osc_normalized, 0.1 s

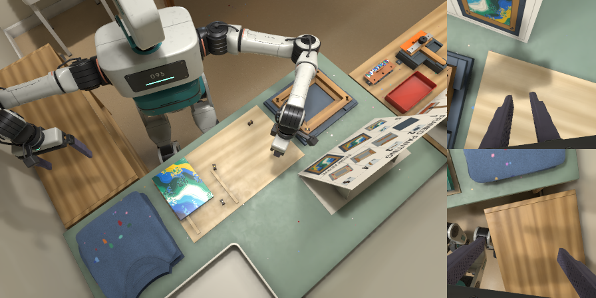R 310 -370 207, 0 0 -100, 0 -100 0, 128. L 459 345 93, -1 1 -100, 72 -70 -1, 29. Base. Camera 764 84 1027, -37 6 -93, 29 95 -5

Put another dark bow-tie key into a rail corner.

[0.000, 0.000, 0.000, 0.000, 0.000, 0.000, -1.00, 0.063, -0.154, 0.002, 0.004, 0.003, -0.100, 0.55, 0.000, 0.000, 0.000]
